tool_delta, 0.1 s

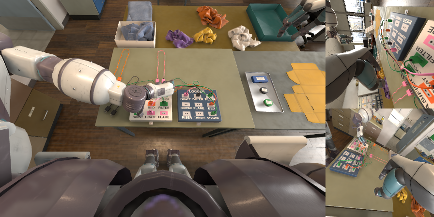R 537 313 463, 0 100 0, -97 0 26, 19, tips 21 31 153, 22 86 155, 9 55 93. L 10 520 354, 2 60 80, -100 6 -2, 20, tips 22 -30 153, 23 -86 155, 9 -55 93. Base. Head 0 69. Camera 697, 0 93 36, 100 0 0

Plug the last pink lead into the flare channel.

R500500500500500500501t500500500i500500500m500500500 L492500513500500500499t500500500i500500500m500500500
